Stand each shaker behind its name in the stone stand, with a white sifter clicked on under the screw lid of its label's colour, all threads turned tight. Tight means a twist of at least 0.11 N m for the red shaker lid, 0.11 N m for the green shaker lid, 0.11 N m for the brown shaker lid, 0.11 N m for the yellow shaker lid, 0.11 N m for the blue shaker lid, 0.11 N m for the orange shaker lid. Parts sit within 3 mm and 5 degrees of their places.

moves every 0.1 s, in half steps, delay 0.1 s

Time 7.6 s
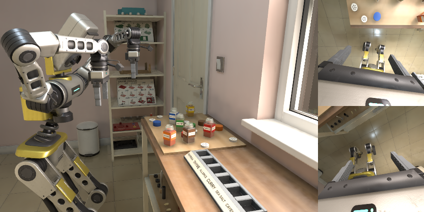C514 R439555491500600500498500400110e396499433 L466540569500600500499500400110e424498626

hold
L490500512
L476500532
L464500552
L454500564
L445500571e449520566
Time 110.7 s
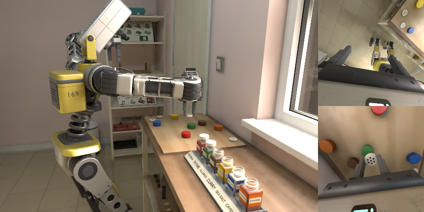C514 R538589553500600500401500484035e528541484 L432523614500600500557500418110e368496634

R509484392499498502500
R509484392
R509484392
R509484392
R509484394498498499500
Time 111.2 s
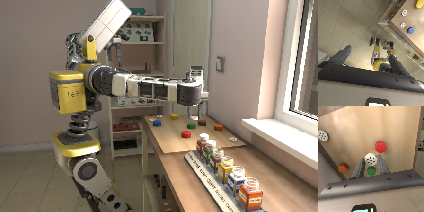C514 R540584523499600501401500483035e523538456 L432523614500600500557500418110e368496634

R510484395
R510484395499498502500
R510484395
R510484395
R509484394
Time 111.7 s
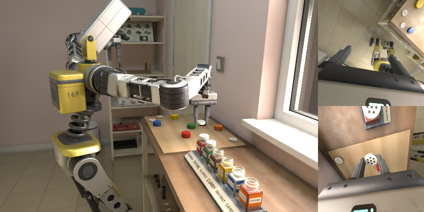C514 R543579493499600500402499481035e509535433 L432523614500600500557500418110e368496634

R509482394498498499500
R510482395
R510484395
R509486394500498500500
R509488392e452498471
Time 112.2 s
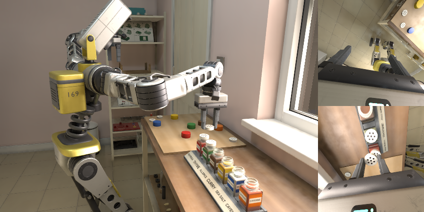C514 R545575464499600500402499480035e493532419 L432523614500600500557500418110e368496634

R510494395
R510508405
R507522419
R505534449
R502536480
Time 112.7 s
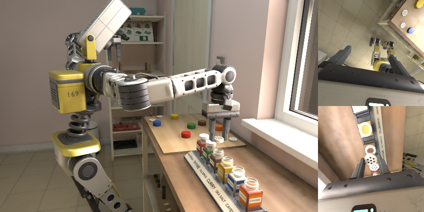C514 R547577438499600500402499480035e481531413 L432523614500600500557500418110e368496634

R501522496
R500508500
hold
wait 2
R500502500
R501506498
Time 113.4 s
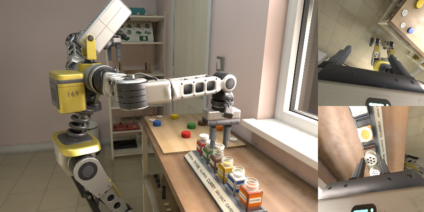C514 R547581437499600500402499479035e480530413 L432523614500600500557500418110e368496634

R501508498
R501510498
R500512500
R500510500
R500510500
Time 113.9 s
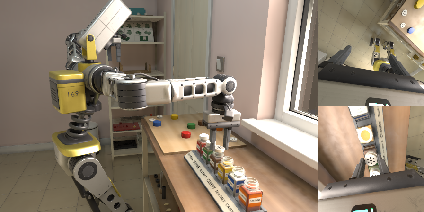C514 R547583437499600500402499479035e480530413 L432523614500600500557500418110e368496634

R500512500
R500514500
R500518500
R500522500
R500528500
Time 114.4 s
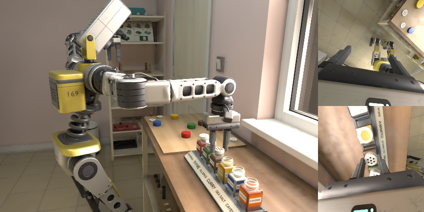C514 R547584437500600500402500480035e480530413 L431523614500600500557500418110e368496634

R498530499
R501502498
hold
hold
hold
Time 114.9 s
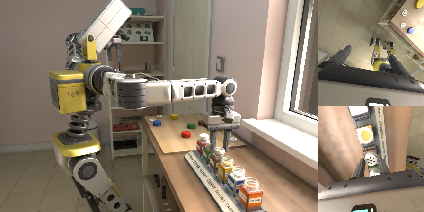C514 R548585437499600500402499479035e480530413 L432523614500600500557500418110e368496634

R500502500500500500500
hold
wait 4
R500500500500500500518
hold
hold
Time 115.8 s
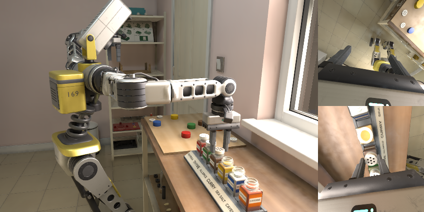C514 R547585437500600500402500479047e479530413 L432523614500600500557500418110e368496634

hold
R499492502
R496476505
R492462521
R479462550499500502500
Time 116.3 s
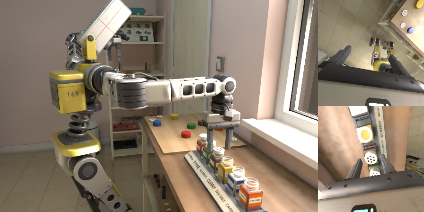C514 R547582437500600500402500479053e479530413 L432523614500600500557500418110e368496634

R469472576
R464488587
R462500593
R461508595
R461510595502502501500
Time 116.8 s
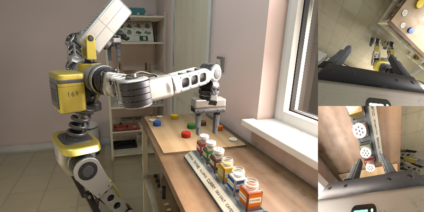C514 R539576457499600500402499479053e482530414 L432523614500600500557500418110e368496634

R460512592
R462512593
R461510595
R461512595500502500500
R461512595
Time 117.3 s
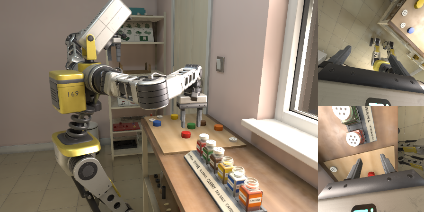C514 R528579484500600500402500480053e495532420 L432523614500600500557500418110e368496634

R461510595
R462510593e567514568
R462512593e565510578
R461512595500502500500
R462512593
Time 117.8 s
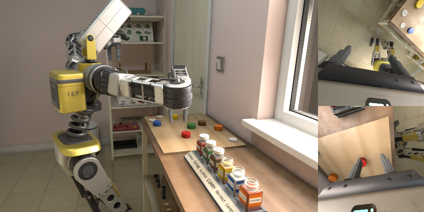C514 R518582510500600500402500481053e514536439 L432523614500600500557500418110e368496634

R462510593502502501500
R459510594
R459512594
R462512593
R462512593500502500500e510506607
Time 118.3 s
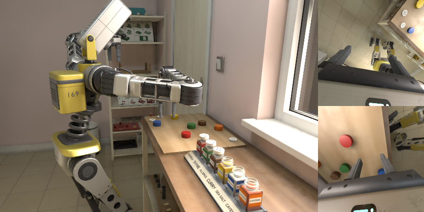C514 R507586537500600500402500483053e526541468 L432522614500600500557500418110e368496634

R462512593e502500605
R461510595
R461510595
R462512593
R463514589
